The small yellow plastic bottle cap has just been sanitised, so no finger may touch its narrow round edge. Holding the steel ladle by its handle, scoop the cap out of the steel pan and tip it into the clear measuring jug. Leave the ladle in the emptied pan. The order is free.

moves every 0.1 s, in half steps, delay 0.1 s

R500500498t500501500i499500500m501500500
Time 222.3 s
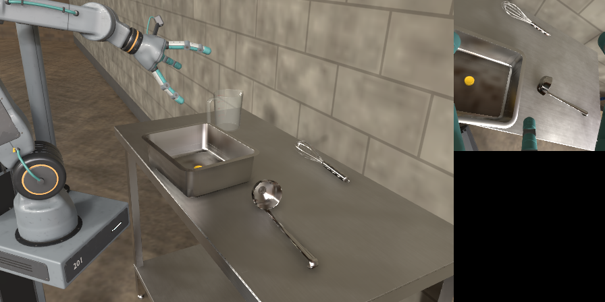C524 R475563524577552536542500409142t500418647i571541647m429541647e355524468

R517498495501506504500t500512500i490494500m510494500
R541494489504514513500
R578494476507526526500t500510499i491495499m509495499
R611494462511538537500t500507499i491495499m509495499
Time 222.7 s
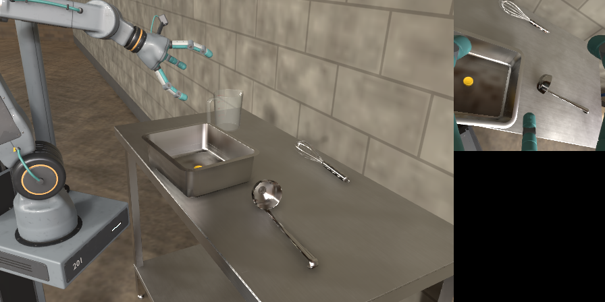C524 R478562523577555533538502408125t500429647i561535647m439535647e357523469

R634502448514548543500t500506500i490495500m510495500
R642510435518554546500t500505500i490494500m510494500
R640520424518558544500t500506500i489494500m511494500
R634530415519560542500t500507500i490494500m510494500
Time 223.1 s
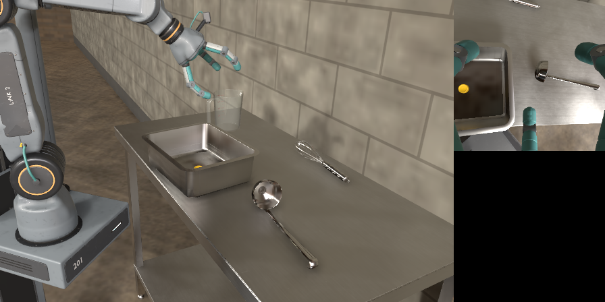C524 R502564513567572518506518402100t500438646i548528647m452528647e384518482

R625540407519560540500t500508500i490494500m510494500
R616550402519562538500t500509500i490494500m510494500
R606560398520562536500t500509500i496497500m504497500
R599568394518562536500t500509500i496497500m504497500
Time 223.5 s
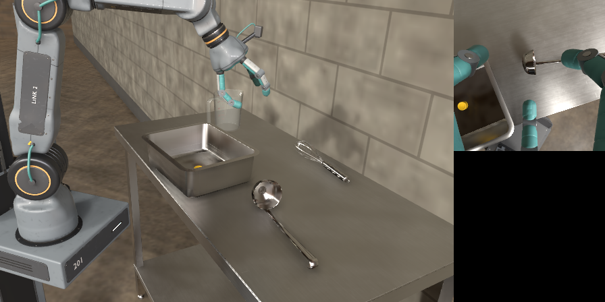C524 R521572497552585506468526409076t500449646i537522647m463522647e410521485

R589578392518560534500t500511500i497498500m503498500
R579586391518560532500t500504500i492496499m508496499
R567594390517558530500t500515497i478487493m522487493
R559602393517558528500t500506499i494497499m506497499
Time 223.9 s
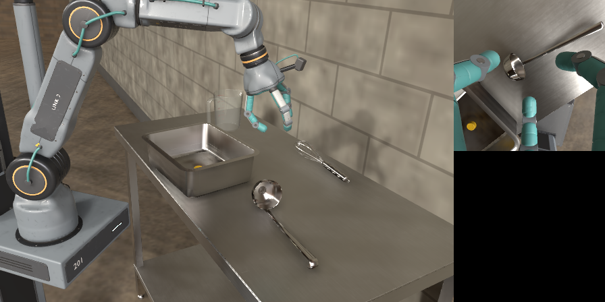C524 R535586480536593500435525429054t500460646i528516645m472516645e434530481

R548610397516556525500t500500501i507504502m493504502
R539618401514552523500
R527626411512546521500t500497501
R516636424511542516500i503502500m497502500
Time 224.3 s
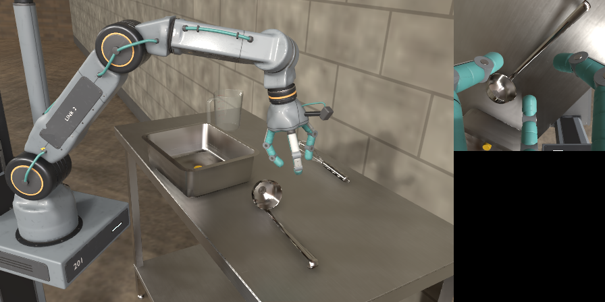C524 R542605464522598500413519454062t500460647i534519647m466519647e450541474

R509628443510532512500
R498610465507522507500
R495574481
R495540493
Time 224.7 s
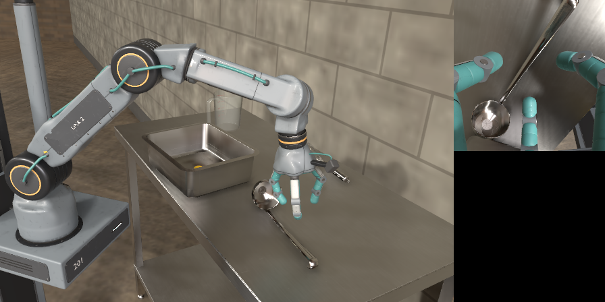C524 R543624456516599502407516468064t500460647i535520647m465520647e456548469

R496514497500502500500
hold
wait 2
R498498502
R498504502t500505500i496497500m504497500
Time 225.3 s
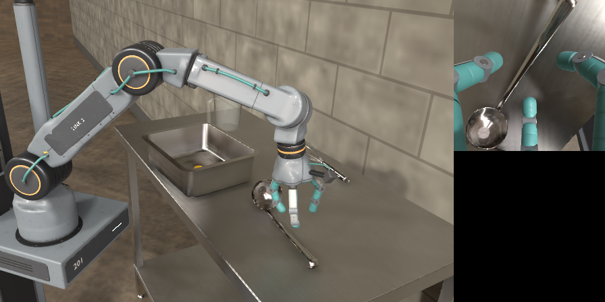C524 R542626456516599502406516469064t500460647i535520647m465520647e456548469

R496524501
R494546501t500505500i496498500m504498500
R494564501t500505500i495498500m505498500
R496570501t500505500i495498500m505498500
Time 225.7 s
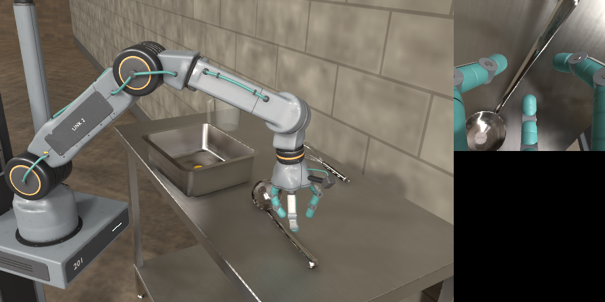C524 R542631456516599502406515469054t500466647i531518647m469518647e457548469

R498564502t500505500i496497500m504497500
R500556502t500505500i496497500m504497500
R500544502t500505500i496497500m504497500
R500532500t500505500i496498500m504498500
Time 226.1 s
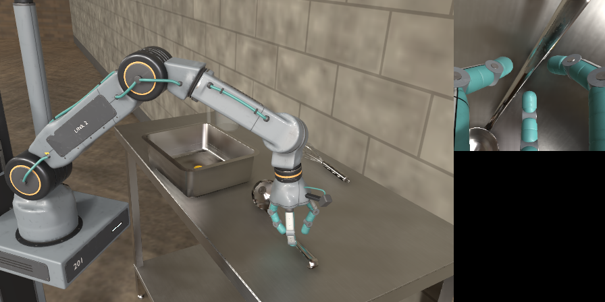C524 R542642457516599502406515469040t500473647i525514647m475514647e460552469

R500522500t500505500i495498500m504498500
R500514498t500505500i496498500m504498500
R500508500t500505500i496497500m504498500
Rt500505500i496497500m504498500
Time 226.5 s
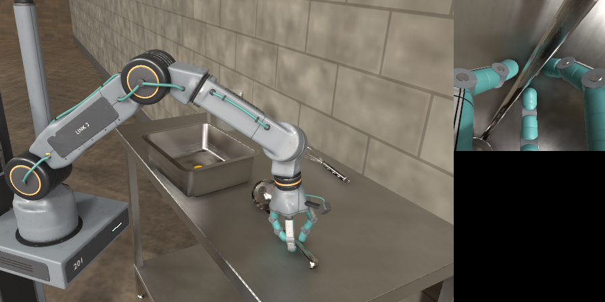C524 R542646457516599502406515469030t500479647i520512647m479512647e461553469

R498500500t500505500i496497500m504497500
Rt500503500i495498500m504497500
Rt500500499i495497500m505497500
Ri495497499
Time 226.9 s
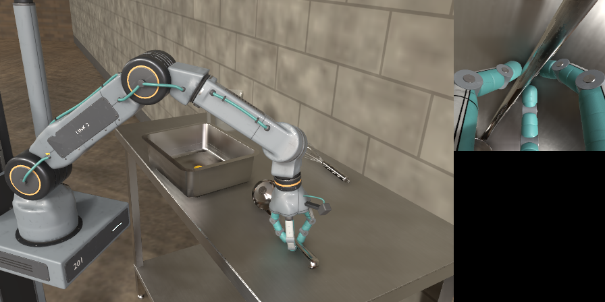C524 R542646457516599502406516469022t500481647i515509647m483510647e461553469

Rt500500499i495497499m505497499
Ri495497500m505497500
Rm504497500
Ri496497500m504497500
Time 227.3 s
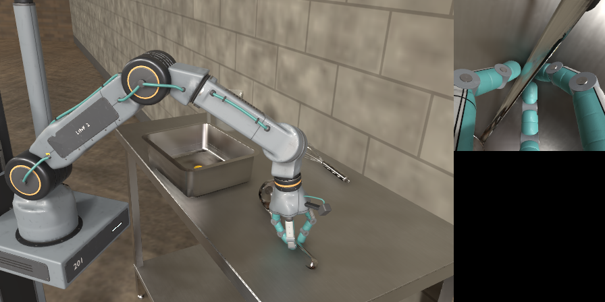C524 R542646457516599502406516469014t500481647i510506647m489507647e461553469

Ri495497500m504497500
Ri495497500m505497500
Ri496498500m505497500
Rt500501500i498499499m502499499
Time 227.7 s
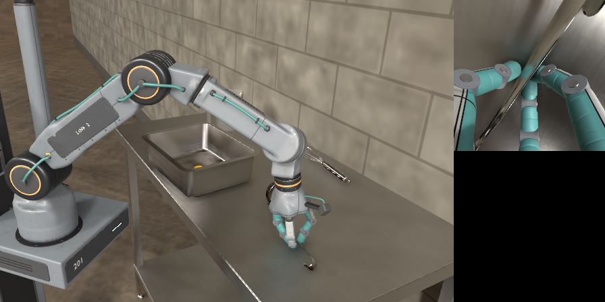C524 R542646457516599502406516469007t500481646i506503648m493504647e461553469

Rt500515494i481490487m518490488
Rt500526485i468482471m531483472
Rt500501500i496499498m504499498
Rt500510495i481491487m518492488
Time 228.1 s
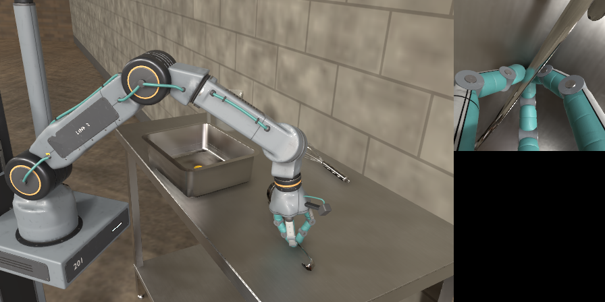C524 R542646457516599502406516469000t500486645i505501646m494501646e461553469

Rt500522487i469484472m531485473
Rt500528480i463481460m537481462
Rt500527481i464481461
hold
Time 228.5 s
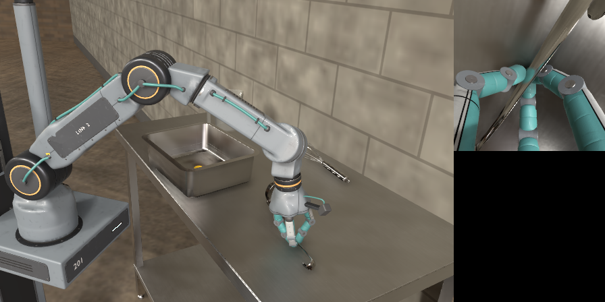C524 R542646457516599502406516469000t500488644i504500646m495501645e461553469

R496496499i463481462
hold
hold
hold
R498496500
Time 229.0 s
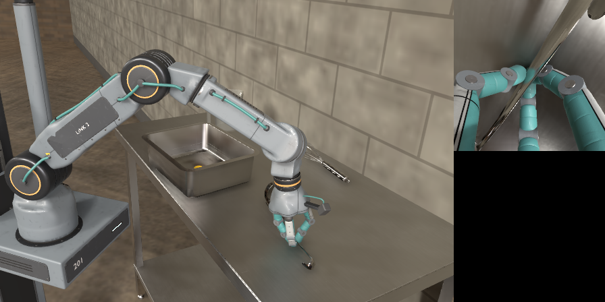C524 R542646457516599502406516469000t500488644i504500646m495501645e461553469

R498494500t500523485i468483468m532484469
R498492500t500510494i485493486m515493487
Rt500496501i507506499m494505499
Rt500492503i513510501m488509501
Rt500491503i512508502
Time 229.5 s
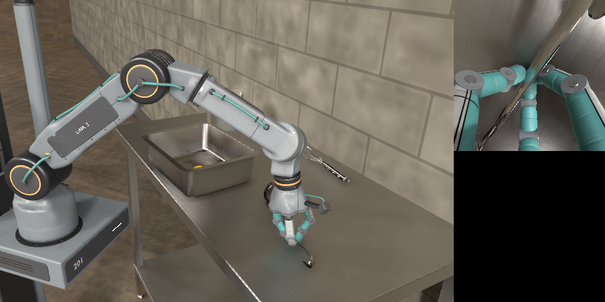C524 R542645457516599502406516469001t500487644i506502645m494503644e460552469

Rm491505502
Rt500498500m496502501
hold
Rt500501500
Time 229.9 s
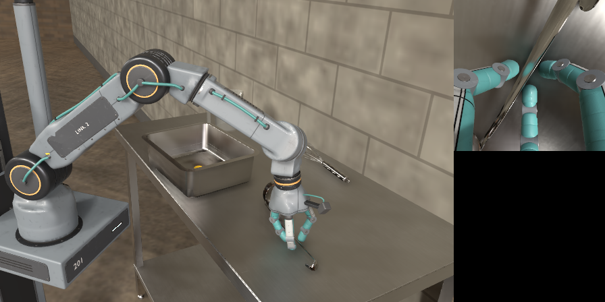C524 R542645457516599502406516469025t500479647i517510647m483510646e460552469

R498496500t500505500i496497500m504498500
R498494500
Rt500505500i495497500m504498500
Rt500505500i495498500m504497500
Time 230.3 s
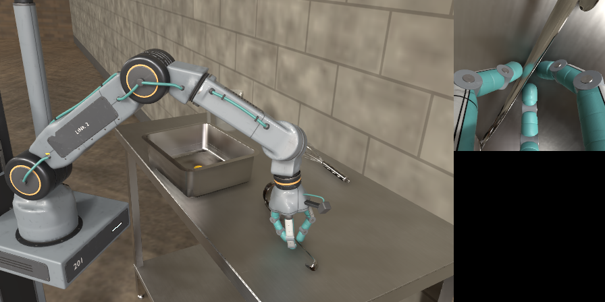C524 R542645457516599502406516469016t500484647i514508647m486508647e460552469

Rt500505500i495498500m504497500
Rt500505500i495497500m504497500
Rt500500499i495497500m505497500
Rt500499499i495496499m505497499
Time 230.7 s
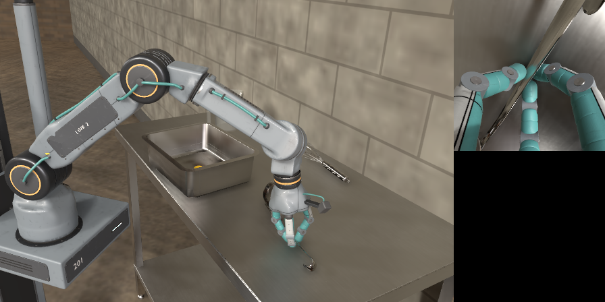C524 R542645457516599502406516469008t500487647i509506648m489507648e460552469

Ri494496499m506496499
Rm506496499
Rt500511495i487492491m513492491
Rt500523487i473485476m526484477
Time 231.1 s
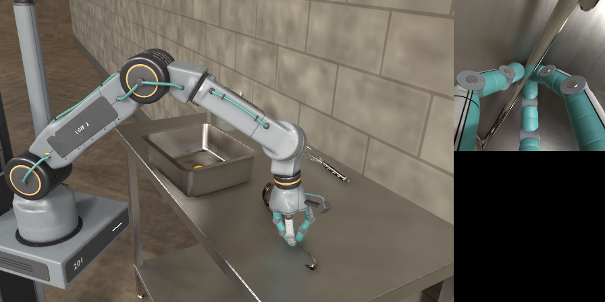C524 R542645457516599502406516469003t500486646i506503647m493504647e460552469

Rt500532478i464480461m535479462
hold
R500496498
R500486498m534481465
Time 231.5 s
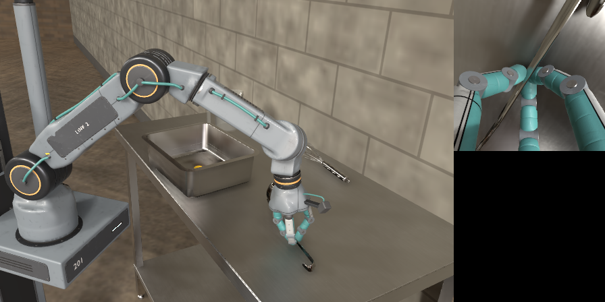C524 R542645457516599502406516469000t500488645i504502645m495502645e460552469

R501472496
R502448498500498500500
R506428499500494500500
R513410508500490500500
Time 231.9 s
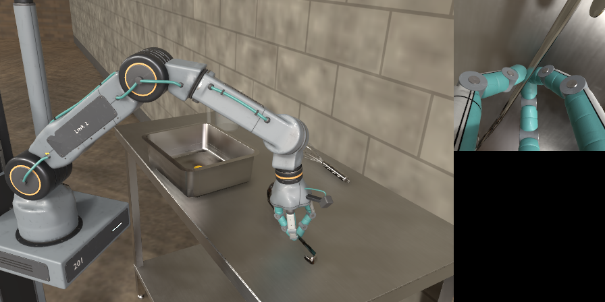C524 R543638456516599502407515468000t500489645i504502645m495502645e459551469

R517400517500484500500
R523394531500476500500i466481464
R526392544502470500500
R527390560502460500500
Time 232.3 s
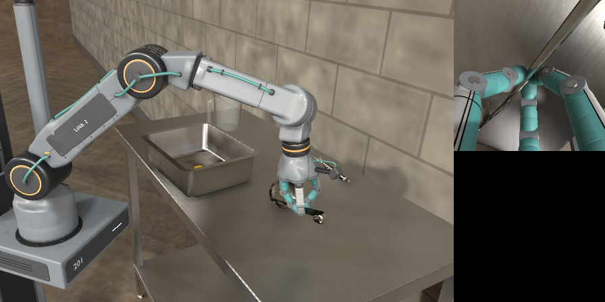C524 R546622461516599503411515457000t500489645i504501645m495502645e459551471

R527390574502452500500
R511390583502446500500
R491392584500444500500
R459384570500456500500
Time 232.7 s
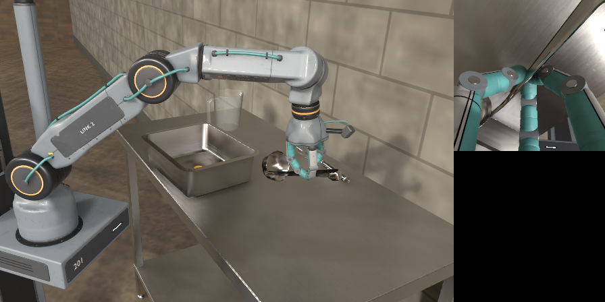C524 R549604473514599507427515434000t500489645i504501645m495502645e463554476

R430376548498472502500
R408370536494482501500
R396372534491486502500
R388382544486484501500
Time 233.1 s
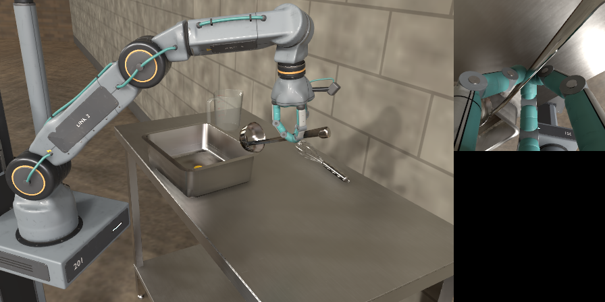C524 R539587480513599506436513424000t500489645i504501645m495502645e457547479

R382392553480482500500
R378404567472474499500
R376414577464466497500
R382430586456458496500
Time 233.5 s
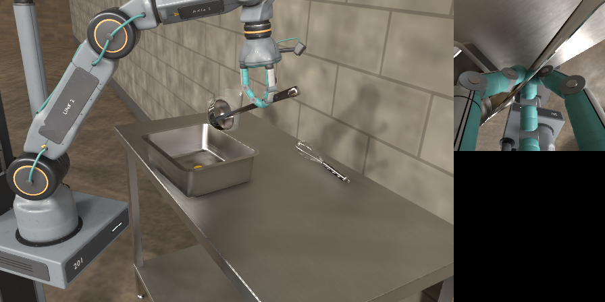C524 R518568491514599493448501414000t500489645i504501645m495502645e434530487

R392444588451452491500
R409458587447448488500
R423468585448444484500
R439476586448442482500
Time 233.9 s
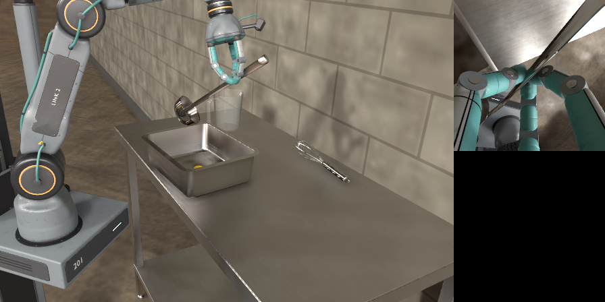C524 R502560505526592470473477406000t500488645i504501645m495502645e416523494

R449482588453442479500
R457486592455442477500
R460490596458440476500
R461494603460438474500
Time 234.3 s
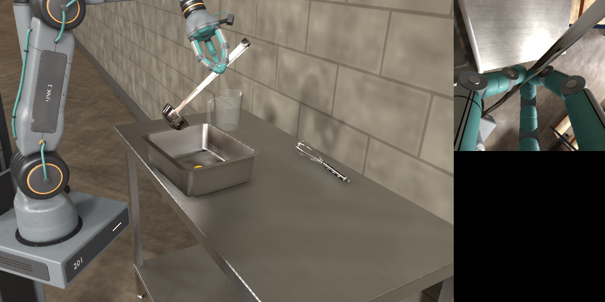C524 R495557519549577459499454411000t500489645i503502645m494502645e404520496

R460498608464436473500
R454504616467436471500
R449512621469434472500
R442528624471434472500
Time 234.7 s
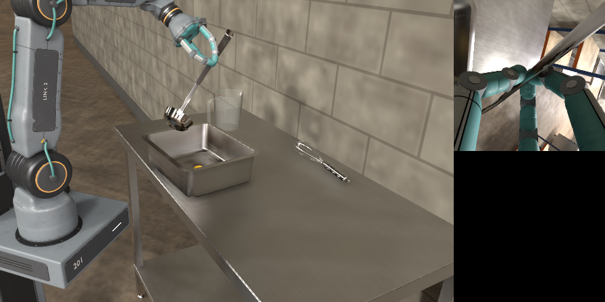C524 R489557539574559467520435427000t500489645i503502645m494501645e396519495

R436542624475432473500
R430566615478436478500
R428590601483442483500
R442600569488456490500
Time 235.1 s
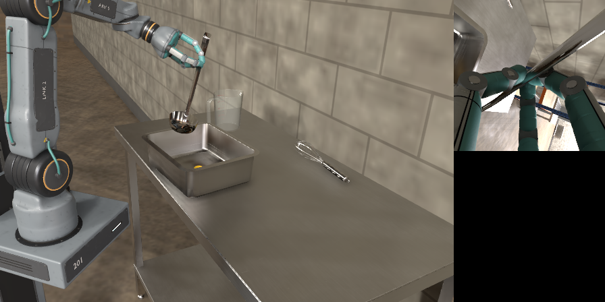C524 R478566559589544490532422446000t500489645i503502645m494501645e392519495

R459594537494470497500
R477568512
R489536502500494502500
R496514497
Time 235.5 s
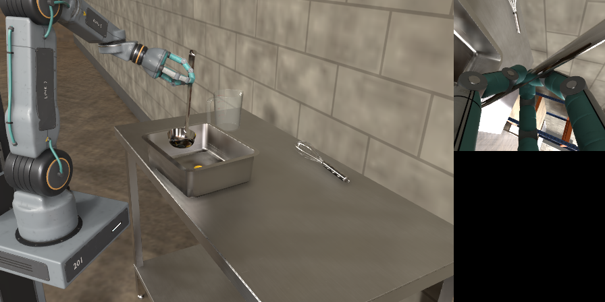C524 R473579564591542501537420453000t500489645i502502645m494501645e392519497

hold
hold
hold
R501498496498500500500
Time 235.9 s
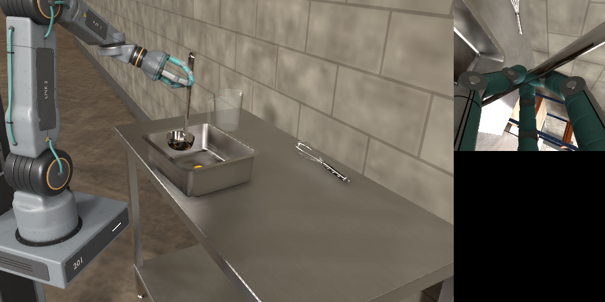C524 R473579564591542501538420453000t500489645i502503645m493501645e392519497

hold
R499516492496500497500
R499538484495502493500
R488560475494504489500
R475572469492504486500
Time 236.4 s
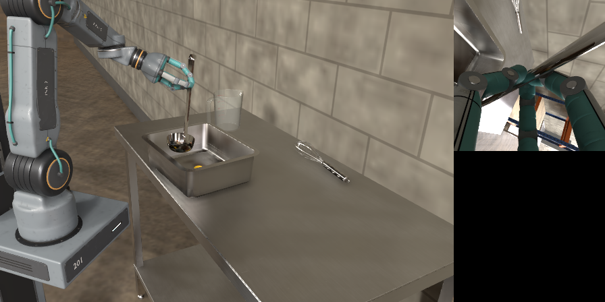C524 R473583563592540499535418454000t500489645i502503645m493501645e392519499

R460566464490504486500
R449552458492504486500
R445534455494504491500
R445520455493502493500
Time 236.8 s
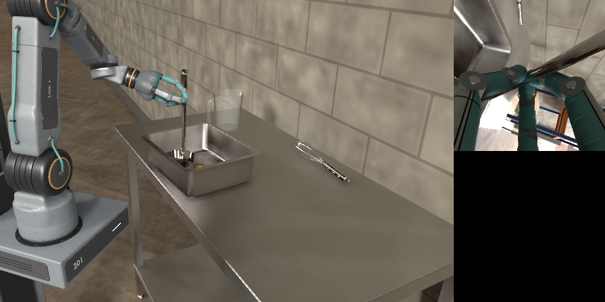C524 R467593557594533496528414457000t500489645i502503645m493500645e392520503

R450510460i469479465
R456506465494502497500i470479466
R462504473i471479467
R469502478i473478469
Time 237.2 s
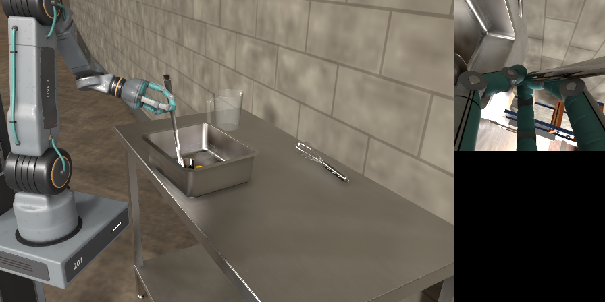C524 R459595551596529495525412460001t500488645i498504643m491498645e390519501

R481500484498502502500i475477471m538485464
R490498490i476477471
Rt500531478i477477472
Ri478477472
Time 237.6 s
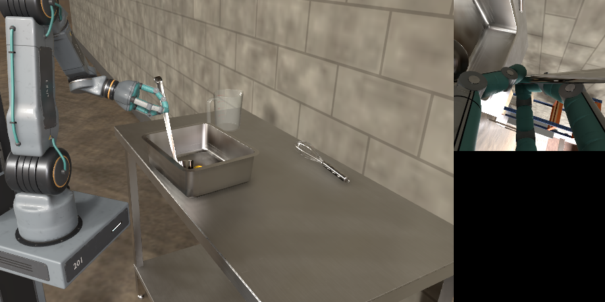C524 R456595549596528494524412460003t500488646i496504642m491497645e389519500

hold
Rt499531477i478476473
R504496501t499531477i479476473
R515492507t499531477
R534482516t499532477i480475473
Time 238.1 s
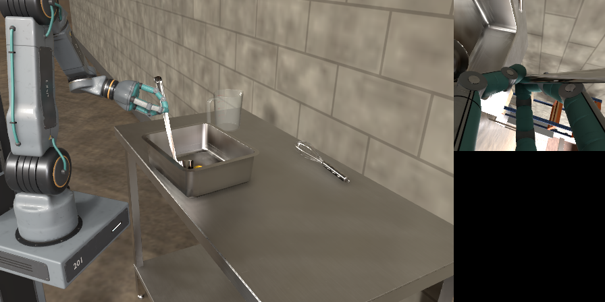C524 R456595549596528494524412460002t500487646i496504642m491497645e389519500

R552472528t499532477
R566464537t499532477i480475474
R576466543t499532477
R574470542t499532477m538487465
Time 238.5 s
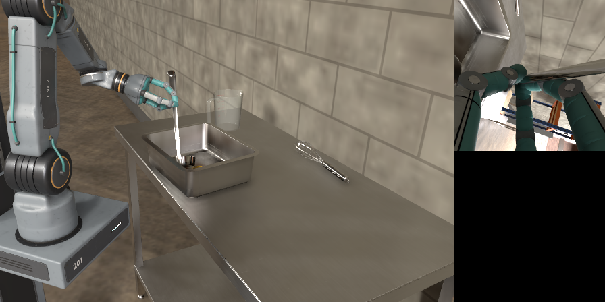C524 R466590555595530493525412460002t500488646i497503642m491497645e392520502

R559480533t499532476i481475475
R541488522t499532476
R522494510t499532476
Rt499532476i482475476
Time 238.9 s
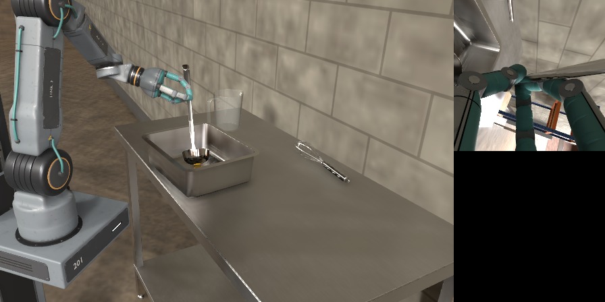C524 R474588560595530493525412460002t500488646i497503642m491497645e394521505

Rt498532476
R500498498t498532476
R500498498500498498500t498532476i483474477
Rt498532476
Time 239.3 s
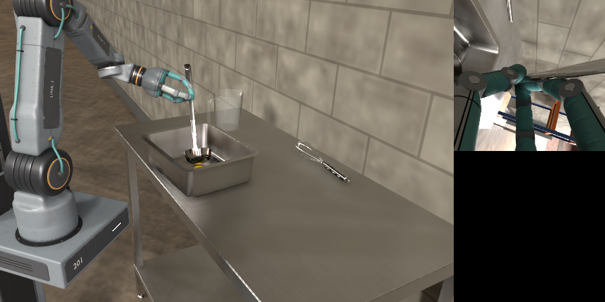C524 R474588560595529494525412460001t500488646i497503642m491497645e394521506

Rt498532476
Rt498532476i483474478
Rt498532475i484474478
Rt498532475
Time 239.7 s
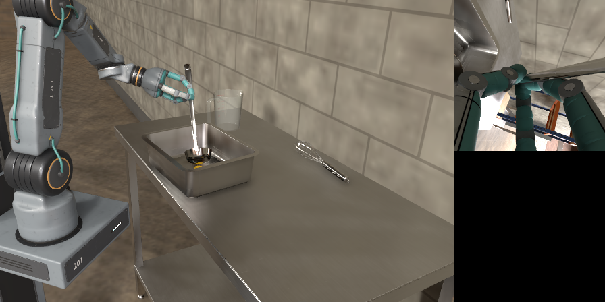C524 R474588560596529494524411460001t500488646i497503642m491497645e394521506

Rt498533475
R501498496t498533475i485474478m537486465
Rt498533475i485474479
Rt498533475
Rt498533475i486473479
Rt498533475i486473480
Rt498533475
